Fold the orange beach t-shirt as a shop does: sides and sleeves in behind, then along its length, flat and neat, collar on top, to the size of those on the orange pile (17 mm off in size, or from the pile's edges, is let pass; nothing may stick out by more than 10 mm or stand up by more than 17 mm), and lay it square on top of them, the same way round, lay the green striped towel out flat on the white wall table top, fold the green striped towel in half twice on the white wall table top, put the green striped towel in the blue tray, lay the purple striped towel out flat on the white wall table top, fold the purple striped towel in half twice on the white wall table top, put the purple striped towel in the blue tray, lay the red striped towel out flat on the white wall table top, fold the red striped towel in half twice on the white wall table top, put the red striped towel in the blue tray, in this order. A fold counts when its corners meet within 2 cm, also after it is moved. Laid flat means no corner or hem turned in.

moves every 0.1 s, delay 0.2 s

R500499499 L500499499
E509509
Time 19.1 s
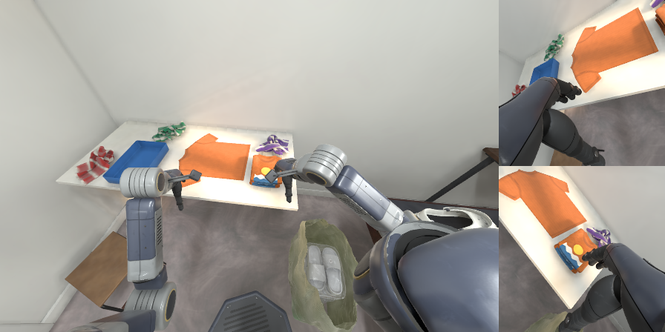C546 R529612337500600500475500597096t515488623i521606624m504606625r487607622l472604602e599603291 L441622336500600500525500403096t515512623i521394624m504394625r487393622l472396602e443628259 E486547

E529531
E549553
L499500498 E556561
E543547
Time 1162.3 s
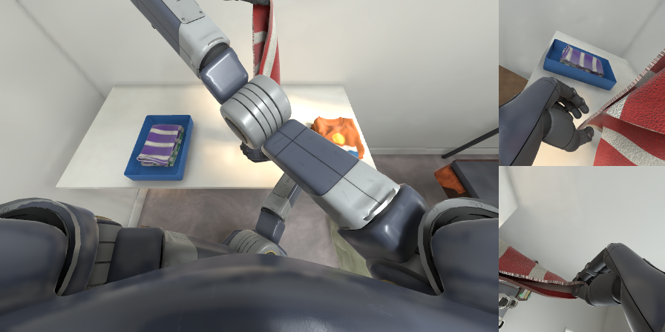C562 R507533365593529479523497597000t515540626i521552626m503550626r487547622l472549610e504551304 L503627350473550582595500531018t515470624i521436625m504437625r488437622l472434609e504606251 E500562

L500498499t500496500i500505500m500505500r500506500l500506500
Lt500496500i500506500m500505500r500506500l500506500
L500499499t500496500i500506500m500505500r500506500l500506500
Lt500496500i500506500m500505500r500506499l500506500
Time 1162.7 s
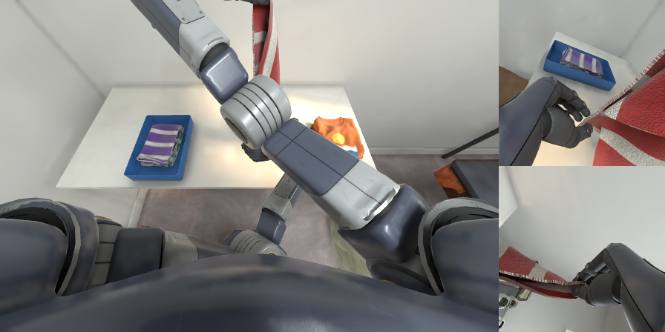C562 R507533365593529479523497597000t515540626i521552626m503550626r487547622l472549610e504551304 L503626350473550582595500531008t515465624i521442626m504442625r488444622l473441609e504605250 E500562

Lt500495500i500506499m500505500r500505499l500506500
Lt500494500i500507498m500505500
Lt500493499m500506499
Lt501492497i499506498m500503498
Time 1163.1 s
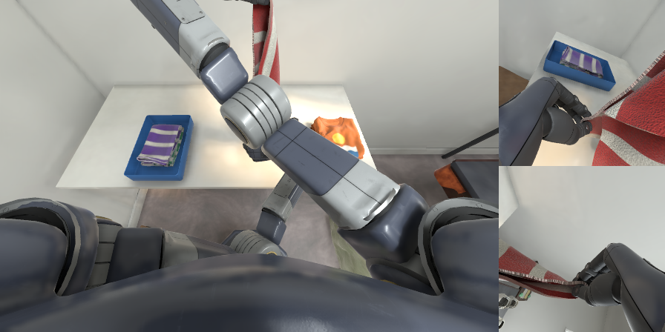C562 R507533365593529479523497597000t515540626i521552626m503550626r487547622l472549610e504551304 L503626350473550582595500531000t515463625i521448626m504448626r488451621l472449610e504605250 E500562

Lt501484494i498509496m500504497
Lt502478492i498513495m501506497
Lt502478492m501506497
hold
hold
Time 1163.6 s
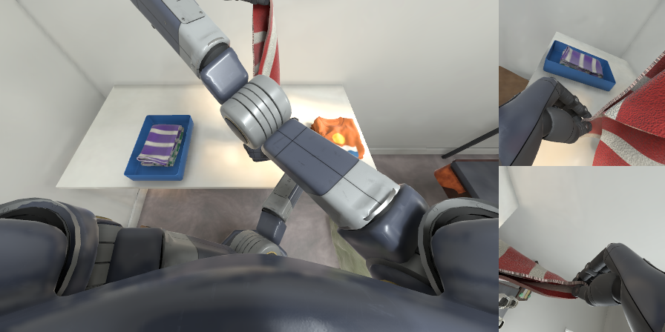C562 R507533365593529479523497597000t515540626i521552626m503550626r487547622l472549610e504551304 L503626350473550582595500531000t514462625i521449626m504449626r488453621l472451610e504605250 E500562

hold
hold
hold
hold
hold
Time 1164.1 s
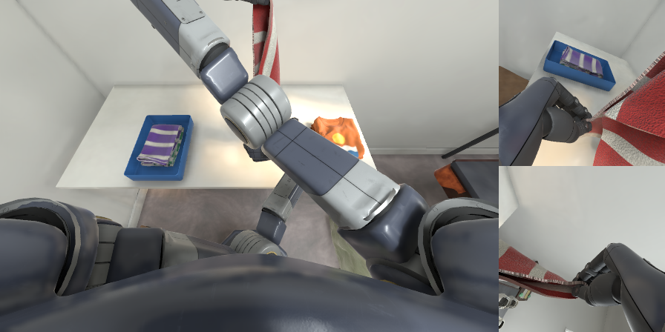C562 R507533365593529479523497597000t515540626i521552626m503550626r487547622l472549610e504551304 L503626350473550582595500531000t514462625i521450626m504450626r488453621l472451610e504605250 E500562

hold
Re497500497
Re494501494
Re491500492
Re492499493
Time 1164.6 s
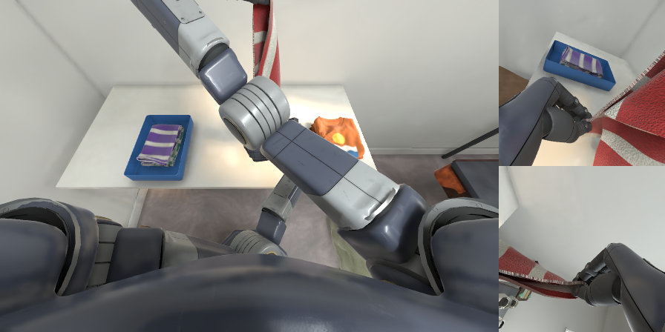C562 R507533365593529479523497597000t515540626i521552626m503550626r487547622l472549610e503551303 L503626350473550582595500531000t514462625i521450626m504450626r488453621l472451610e504605250 E500562

Re492499492
Re492498492
Re492497491
Re493496492
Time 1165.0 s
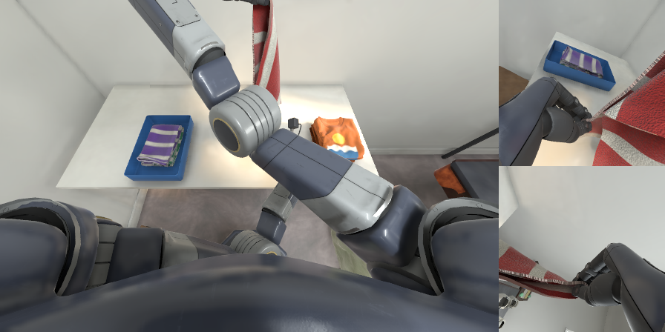C562 R507533365593529479523498597000t515540626i521552626m503550626r487547622l472549610e500551300 L503626350473550582595500531000t514462625i521450626m504450626r488453621l472451610e504605250 E500562

Re494495494
Re494495492
Re494494492
Re496495493 L499499499
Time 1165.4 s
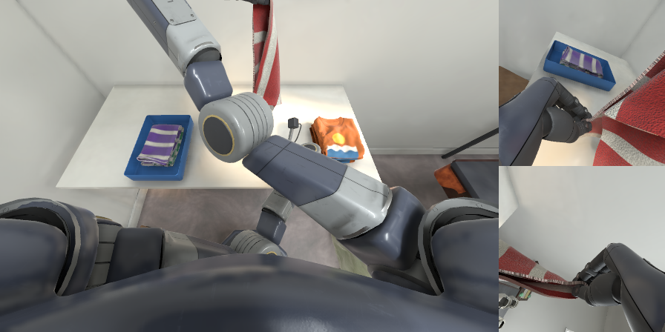C562 R507533365593529479523498597000t515540626i521552626m503550626r487547622l472549610e496550296 L503626350473550582595500531000t514462625i521450626m504450626r488453621l472451610e504605250 E500562

R502501499501499501500 L496499497499502500500
R505504498501498502500 L492500494497505500500
R508508498501498503500 L487500492495507500500
R510510497502497504500 L483500490494510500500
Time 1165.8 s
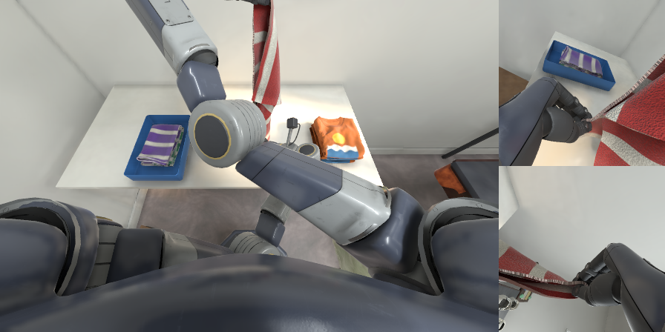C562 R508533365593530480522497598000t515540626i521552626m503550626r487547622l472549610e494549293 L502626349475551582596500529000t514462625i521450626m504450626r488453621l472451610e503606249 E500562

R511512498503496505500 L480500489493512500500
R512513498503496506500e492517487 L478499488492512501500
R513514498503496506500e493516487 L478499489492513501500
R512514497503496506500e495517489 L479499490492513502500
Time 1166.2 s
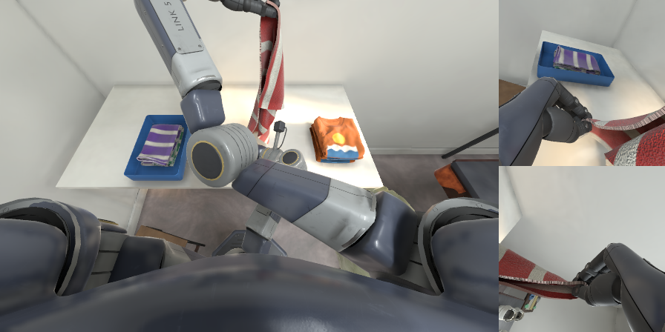C562 R513538365592537486517495598000t515540626i521552626m503550626r487547622l472549610e491558289 L495626345488559580599502513000t514462625i521450626m504450626r488453621l472451610e497612241 E500562

R511514497503496506500 L479499491492512503500
R510514498502495506500 L480499493493512503500e475513493
R510514498503495507500 L481498494493513503500e473512496
R509514498503496507500 L480499494492513504500
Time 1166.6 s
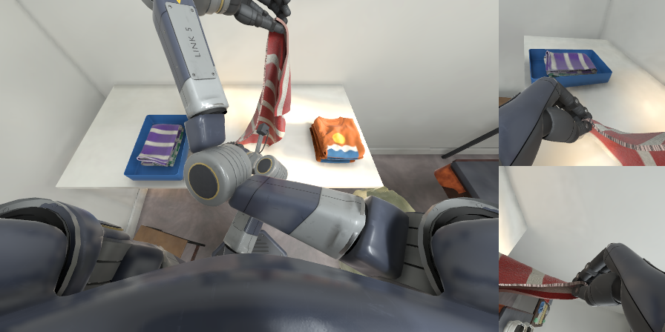C562 R518545365588546493512493599000t515540626i521552626m503550626r487547622l472549610e488565283 L486626341501568573600505494000t514462625i521450626m504450626r488453621l472451610e486618234 E500562

R508515498503496506500 L480499494492513504500
R507515498503495507500e496509486 L480498495493513505500
R507516498503495507500e493502483 L481497496493513505500
R506516498503495507500e493501482 L480497496493513506500
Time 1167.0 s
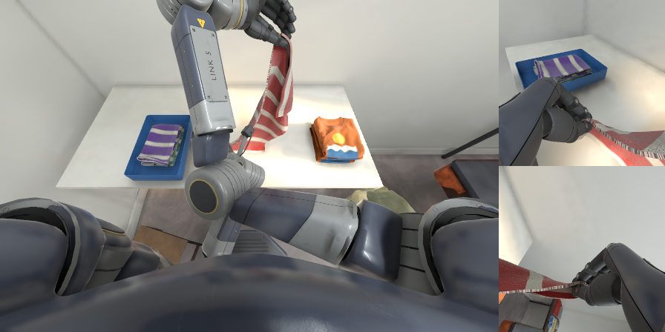C562 R521553365584555501506489599000t515540626i521552626m503550626r487547622l472549610e487571279 L478626339511576564596509473000t514462625i521450626m504450626r488453621l472451610e474623232 E500562

R506516498503495507500e496505485 L480497496493513506500
R506517499503496507500e496503485 L481496497494513506500
R506517499503496507500 L482495497495513507500
R506516499503495507500 L483494497495513508500
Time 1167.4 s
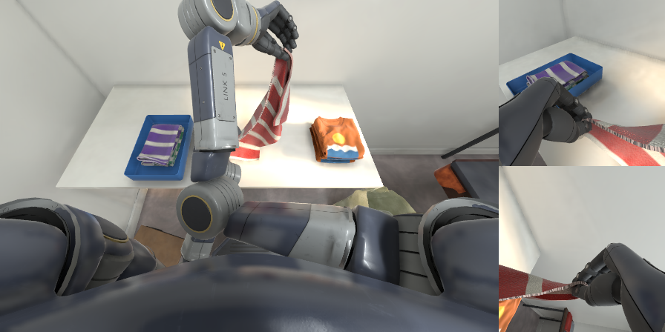C562 R523560365577563510500485599000t515540626i521552626m503550626r487547622l472549610e485573271 L469625337516584553587513453000t514462625i521450626m504450626r488453621l472451610e462627234 E500562

R507515498503495507500 L484494497495513508500
R507515499504495508500 L485494498496513508500
R507514499504495508500 L488494498497513508500
R507513500503495508500 L489494499498513508500
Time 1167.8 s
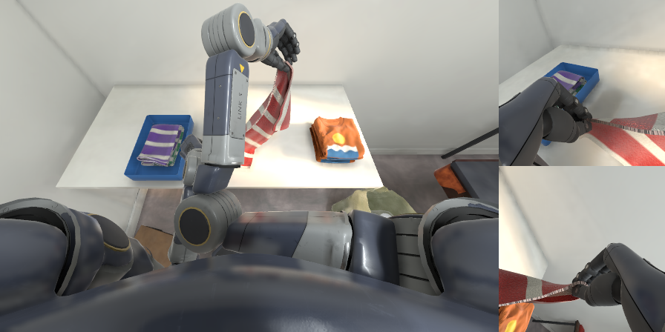C562 R526568365568571518494481598000t515540626i521552626m503550626r487547622l472549610e484575266 L461623336516589543574518436000t515462625i521450626m504450626r488453621l472451610e458628234 E500562

R508512500503494509500 L490493500499512508500
R509511501504494509500e498496496 L492492503499512508500
R511510504504495509500 L493489508500512509500
R512510507504495510500 L493486515501513509500
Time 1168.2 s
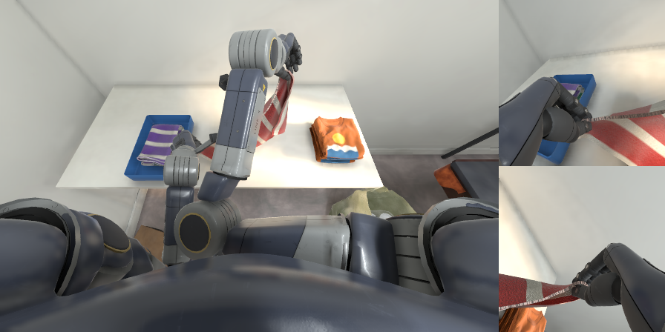C562 R528574366557578527489474596000t515539626i521552626m503550625r487547622l472549610e484577263 L456621336513592538558524422000t515461625i521450626m504450626r488453621l472451610e458628234 E500562

R514511510504494511500 L493484522503513509500
R514510512504494511500 L494482526503512509500
R515509514505494510500 L495480529504512508500
R514508514505494510500 L496479531505512508500
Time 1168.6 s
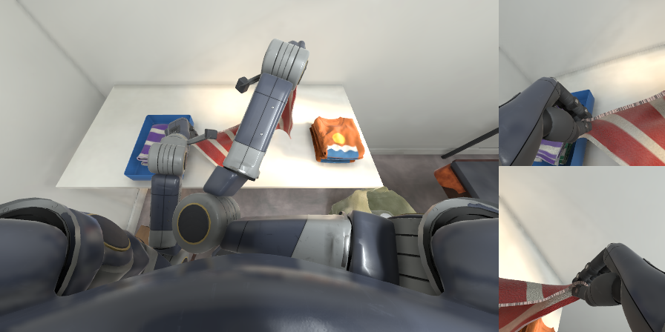C562 R533579371542584536486467593000t515539626i521552626m503550625r487547622l472549610e484575265 L453615344507592538538532413000t515461625i521450626m504450626r488453621l472451610e446629245 E500562

R514506514504495510500 L497479531505511507500
R513505514503496510500 L498480530504510506500
R512504514503496509500e509496523 L499482529504509505500t502479492
R511502513503496508500 L500483527504508504500
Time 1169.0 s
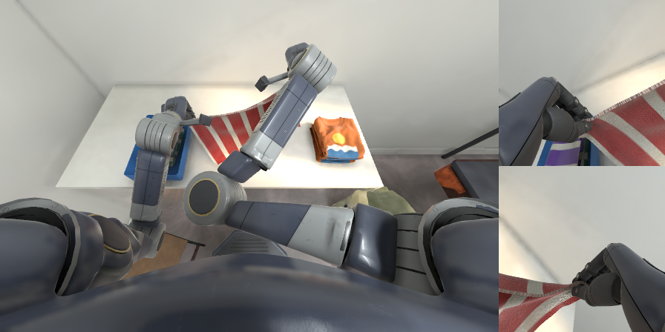C562 R538583378526586544484459590000t515539626i521552626m503550625r487547622l472549610e487575274 L451606358504591542519541411000t515461625i521450626m504450626r488453621l472451610e428625261 E500562

R510501513503497508500 L501484525504507503500
R510500513503497508500 L501484525504507503500
R509500513502497507500 L502484525504507502500e485482521
R509501513502497506500 L502484526503506502500
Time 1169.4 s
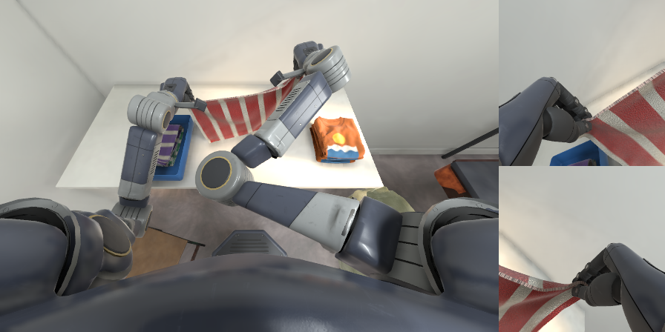C562 R541584384513587548485453587000t515539626i521552626m503550625r487547622l472549610e491573283 L451599371504589546505546411000t515461625i521450626m504450626r488453621l472451610e419618273 E500562

R508501513502497506500 L502485526503505502500
R508501513501498506500 L503486526503505502500
R508500513501498506500e511494516 L503486526503505502500
R508500513501498505500e511494515 L504486526503505501500
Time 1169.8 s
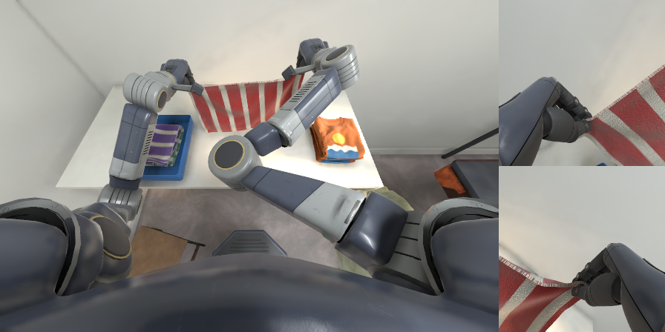C562 R544584391502586551486450585000t515539626i521552626m503550625r487547622l472549610e496573291 L451592383505587549496550413000t515461625i521450626m504450626r488453621l472451610e414611282 E500562

R507500512501499504500e510495513 L505487524503503501500
R505499511501499504500 L505488521502502501500
R504499508501499503500 L504490516
R503499505501499502500 L503493511501501500500
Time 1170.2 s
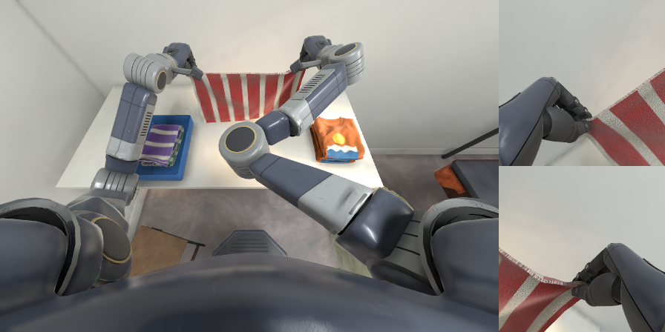C562 R547585397495585552488448585000t515539626i521552626m503550625r487547622l472549610e500570297 L453587394506585552490552415000t515461625i521450626m504450626r488453621l472451610e412603291 E500562

R502499502
L501498500
hold
hold
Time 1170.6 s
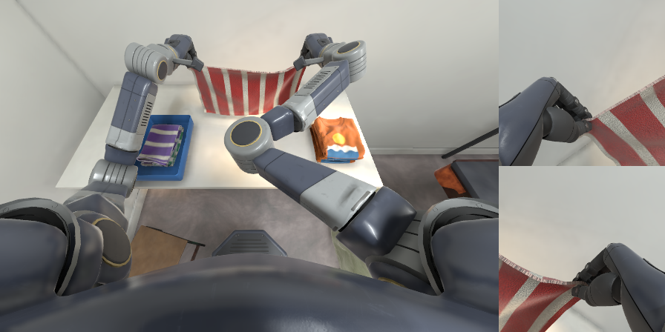C562 R547585399492585552488447584000t515539626i521552626m503550625r487547622l472549610e502570300 L454585399507585552488553416000t515461625i521450626m504450626r488453621l472451610e413600295 E500562

hold
hold
hold
hold
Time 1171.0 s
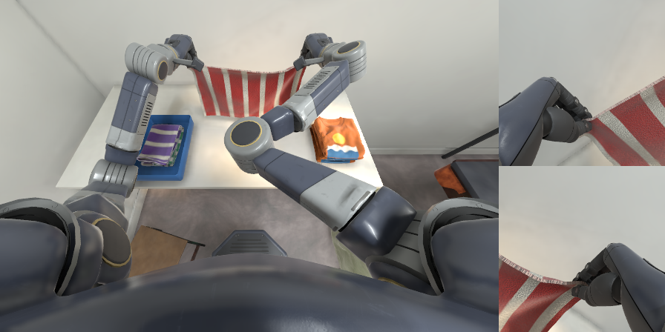C562 R547585399492585552488447584000t515539626i521552626m503550625r487547622l472549610e503570300 L454585399507585553489553416000t515461625i521450626m504450626r488453621l472451610e413600295 E500562

hold
hold
hold
hold
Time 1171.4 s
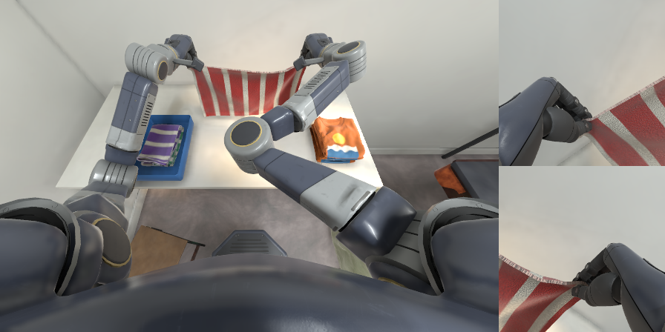C562 R547585399492585552488447584000t515539626i521552626m503550625r487547622l472549610e503570300 L454585399507585553489553416000t515461625i521450626m504450626r488453621l472451610e413600295 E500562

hold
hold
hold
hold
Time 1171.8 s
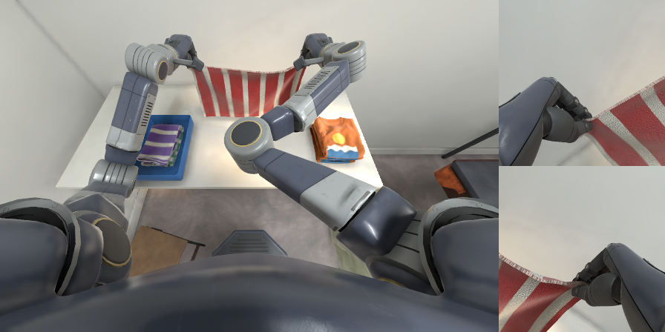C562 R547585399492585552488447584000t515539626i521552626m503550625r487547622l472549610e503570300 L454585399507585553489553416000t515461625i521450626m504450626r488453621l472451610e413600295 E500562

hold
hold
hold
hold
